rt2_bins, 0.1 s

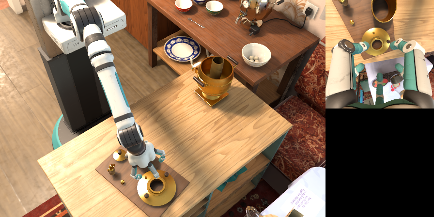R 748 -101 213, 5 22 -97, 82 54 17, 88, tips 0 -52 147, 50 -16 147, 31 42 147, -31 42 147, -50 -16 147. Base. Camera 1251 -443 1373, -47 38 -80, 61 79 2

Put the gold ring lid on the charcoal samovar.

0 133 132 123 120 130 140 113 128 128 128 128 128 128 128 128 128 128 128 128 128 128 128 128 128 128
